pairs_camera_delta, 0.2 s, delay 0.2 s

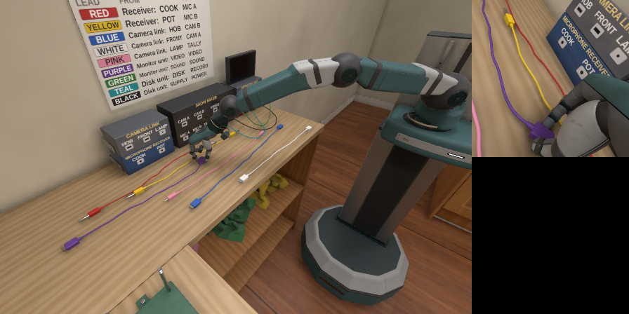R -133 6 841, -1 83 56, -100 -6 7, 7, tips 15 30 124, 16 62 126, 7 44 71. Base. Camera 540, 0 -79 -62

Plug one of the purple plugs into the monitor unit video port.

position x=+0 y=+1 z=-1 rotation rx=+15.2 ry=-17.0 rz=-11.5 grip=-7 thumb thumb_x=+0 thumb_y=+4 thumb_z=-1 index index_x=+0 index_y=-3 index_z=-1 middle middle_x=+0 middle_y=+0 middle_z=+0 | base forward=+0 left=+0 turn_left=+0.0
